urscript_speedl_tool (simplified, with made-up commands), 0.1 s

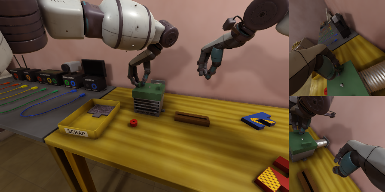R 271 136 495, -2 99 10, -18 -11 98, 15, tips 21 40 153, 30 76 154, 6 76 154. L -23 204 569, 0 100 -4, 97 -1 -24, 6, tips 23 -43 153, 31 -68 155, 7 -71 155. Base. Head 5 27. Camera 354, 0 45 89, 100 0 0

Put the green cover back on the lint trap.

right: speedl(in_tool([0.000, 0.000, 0.000, 0.00, 0.00, 0.00]), a=5)
right: rq_move(223)
right: set_thumb([0.000, 0.000, 0.000])
right: set_index([0.000, 0.000, 0.000])
right: set_middle([0.000, 0.000, 0.000])
left: speedl(in_tool([0.009, 0.001, 0.025, 0.00, 0.00, 0.00]), a=5)
left: rq_move(255)
left: set_thumb([0.000, 0.000, 0.000])
left: set_index([0.000, 0.000, 0.000])
left: set_middle([0.000, 0.000, 0.000])
set_base([0.000, 0.000, 0.00])
set_head([0.00, 0.00])
